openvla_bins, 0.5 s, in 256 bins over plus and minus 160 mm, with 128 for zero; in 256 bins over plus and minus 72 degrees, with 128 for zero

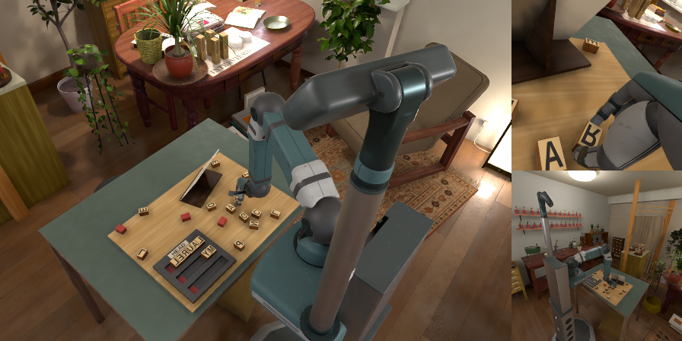R -73 112 1576, -30 67 67, -8 -72 69, 18, tips 15 23 124, 15 69 125, 7 44 69. Base. Camera 1247, 3 -69 -72

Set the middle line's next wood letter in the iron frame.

122 115 97 127 125 101 8 128 128 128 128 128 128 128 128 128 128 128 128
